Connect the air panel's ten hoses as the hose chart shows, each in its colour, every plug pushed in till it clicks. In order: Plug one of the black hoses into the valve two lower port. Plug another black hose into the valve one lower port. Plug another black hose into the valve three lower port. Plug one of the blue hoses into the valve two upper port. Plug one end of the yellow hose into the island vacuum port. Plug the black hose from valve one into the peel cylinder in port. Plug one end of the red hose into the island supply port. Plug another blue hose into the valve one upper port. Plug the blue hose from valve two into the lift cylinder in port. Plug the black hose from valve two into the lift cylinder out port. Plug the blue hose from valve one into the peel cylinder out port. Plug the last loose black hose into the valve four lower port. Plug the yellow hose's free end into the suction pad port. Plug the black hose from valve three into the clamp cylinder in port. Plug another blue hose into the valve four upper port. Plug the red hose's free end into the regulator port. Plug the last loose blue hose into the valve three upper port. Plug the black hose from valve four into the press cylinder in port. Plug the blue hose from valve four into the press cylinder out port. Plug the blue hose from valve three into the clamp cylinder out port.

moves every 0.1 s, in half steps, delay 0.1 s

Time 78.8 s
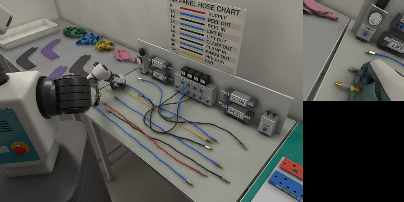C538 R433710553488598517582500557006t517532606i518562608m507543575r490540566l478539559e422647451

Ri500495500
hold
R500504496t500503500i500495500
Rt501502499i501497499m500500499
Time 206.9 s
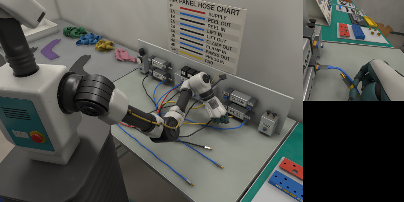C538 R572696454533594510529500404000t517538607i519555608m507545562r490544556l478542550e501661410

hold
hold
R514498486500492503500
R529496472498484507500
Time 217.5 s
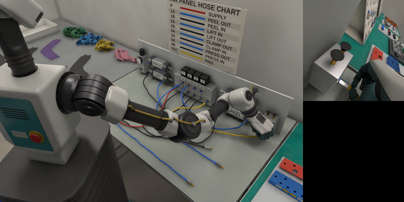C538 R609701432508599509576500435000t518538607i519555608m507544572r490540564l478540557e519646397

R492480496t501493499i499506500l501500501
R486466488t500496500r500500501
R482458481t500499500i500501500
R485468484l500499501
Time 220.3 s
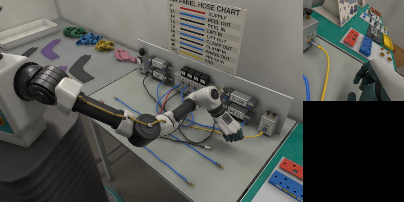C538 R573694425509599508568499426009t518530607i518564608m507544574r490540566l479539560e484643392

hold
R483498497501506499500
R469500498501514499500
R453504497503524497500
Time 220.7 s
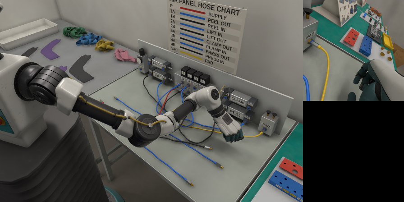C538 R572694425509599508567500425009t518530607i518564608m507544574r490540566l479539560e483643392

R442508497503530497500
R436510497503534494500
R435510498503534494500
R435508498503534497500
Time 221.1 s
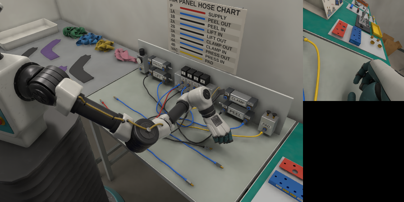C538 R562696425514599507551499414009t518530607i518564608m507544574r490540566l479539560e481646388

R438508498503534497500
R441514498501534496500
R442522500501532496500
R452522498501524499500
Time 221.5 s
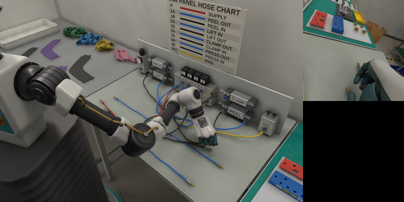C538 R550699425519598505529500404009t518530607i518564608m507544574r490540566l479539560e478650387

R466518498501518499500
R482508496
hold
R496496499
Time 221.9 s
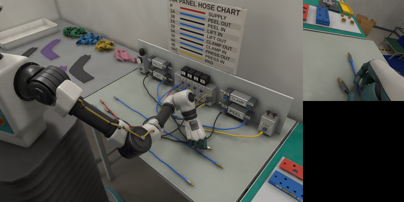C538 R543703425521598503515500401009t518530607i518564608m507544574r490540566l479539560e475653388

R497496500500500500500
hold
hold
R497502497500508500500t500502499i500498499
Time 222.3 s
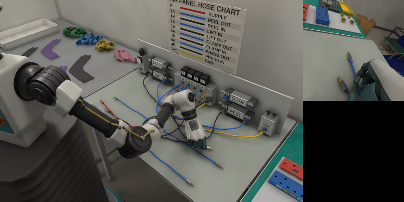C538 R543703425521598503515500401009t518530607i518564608m507544574r490540566l479539560e475654388

R499506499500516500500t501506498i501495498m500500498r500500498l500501498
R500506500500520500500t500503499i500498499m499500500r500500499l500500499
R500508500500520500500t500506498i501495498m500500498r500500498l500501498
R499520499t499498501i499502501m500500502r500500501l501500501
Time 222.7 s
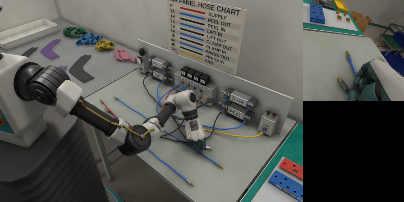C538 R544705425521598501506500400004t518534605i518561606m506544573r490540565l478539559e474655393

R496528499
R496526499m500500502
R496518499i500501501
R499508499
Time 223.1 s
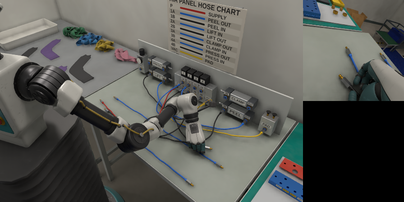C538 R544710425520598500501500400006t517532606i518563607m506544574r490540566l479539559e472657397

R497506497t501498501
Rt501504501i501495500
Ri500495500
hold
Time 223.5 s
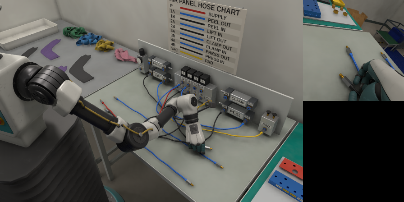C538 R544711425521598500501500400006t517532606i518562608m506544574r490540566l479539560e472657397

Rt500498500i500495500
Ri501495500
hold
Rt501499501i501495500
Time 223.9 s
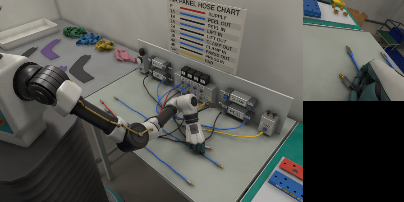C538 R544711425521598501502500400002t517533606i519556608m506544574r490540566l479539560e472657397

Rt501503500i500497499
Rt502513495i502489493m500500497r500500498l500500498
Rt503522488i504481486r500500497
R497504494499502499500t504524485i505480484m500500497l500500497
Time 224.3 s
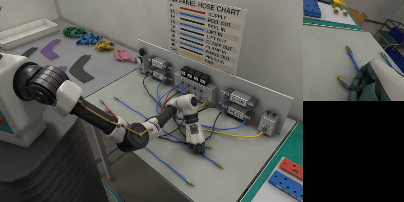C538 R544711426521598501502501400000t517534605i519553607m506544574r490540566l479539559e472657397

R497496494i505480485m500500497r500500497
R497486494m500500497r500500497l501501498
R498476493t504523486m500500497l501501498
R499466496t503522487i504480486m500500497r500500497l501501498
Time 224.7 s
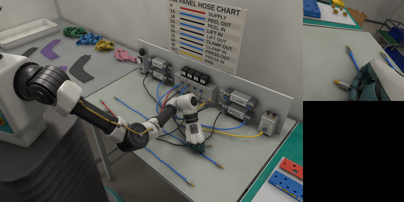C538 R544710426521598500501500400000t517536605i519552607m507544570r490540562l479539556e472657397

R496460499t503518490i504483489m500500497l500500498
R494462500t502515493i503486492m500500497r500501497l500500498
R496474499t502512494i502488493m500500497l500500498
Rt502513494m500500497r500501497l500501498
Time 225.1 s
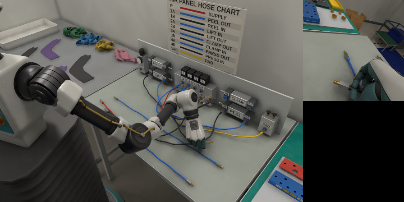C538 R544704425521598500501500400000t517536606i519552608m507544566r490540559l479540554e474655394

hold
Rm500501498r500501498l500501499
Rl500501499
Rr499502499
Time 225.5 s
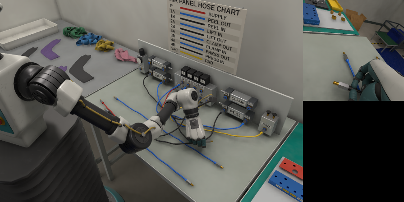C538 R544703425521598500501500400000t517536607i520552608m507544563r490541556l478541551e475654394

hold
R496496496
hold
hold
hold
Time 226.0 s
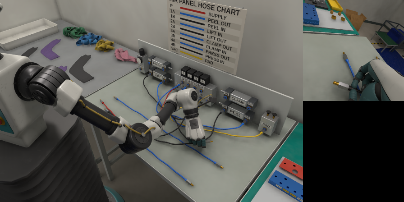C538 R544703425521598500501500400000t517536607i520552608m507545562r490543555l478542551e475654394

hold
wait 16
R504484510500494500500
R515474525500486500500
R523462545500476497500
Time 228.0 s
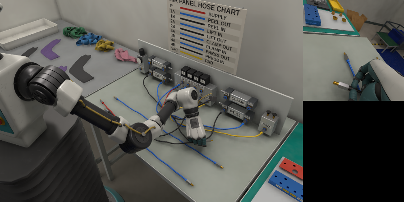C538 R545701426521598501504500400000t517536607i520552608m507545562r490543555l478542551e475654394

R529458556500470497500
R534454563501468496500
R535456564501466496500
R535458564501466496500t502514492i502487491
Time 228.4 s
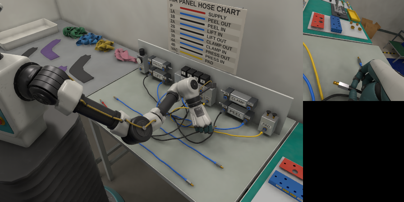C538 R551694439522597506524500403000t517536607i520552608m507545562r490543555l478542551e475654403

R535458564501466496500t503517490i503485489
R535458564501466496500t502514492i502487491
R535460562501466496500t502517490i503485489
R536468563503470497500t503519488i504483487
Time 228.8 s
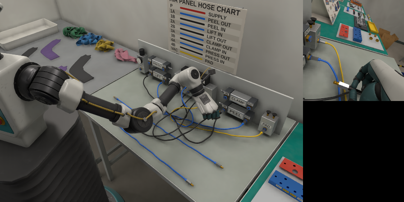C538 R559686452522597511547500412000t517536606i519552608m507545562r490543555l478542551e476652415

R536476560503474497500t503521486i504481485
R531488549503482497500t504523484i505479483
R522496532501488499500t504525483i505478481
R510498515
